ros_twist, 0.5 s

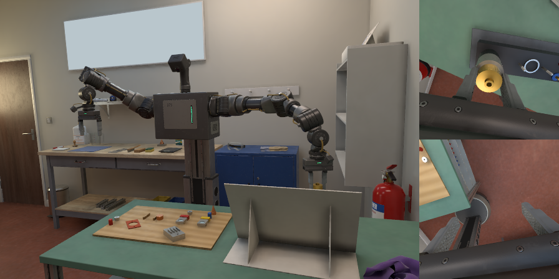R 454 -365 390, 0 0 -100, 0 -100 0, 110. L 396 769 170, 0 0 -100, 35 -94 0, 39. Base. Camera 1714 855 557, -91 -39 -14, -39 92 -4

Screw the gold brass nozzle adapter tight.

right_twist: {linear: {x: 0.000, y: 0.000, z: 0.000}, angular: {x: 0.00, y: 0.00, z: 0.00}}
right_gripper: {position: 0.110}
left_twist: {linear: {x: 0.000, y: 0.000, z: 0.000}, angular: {x: 0.00, y: 0.00, z: -0.20}}
left_gripper: {position: 0.029}
cmd_vel: {linear: {x: 0.000, y: 0.000}, angular: {z: 0.000}}
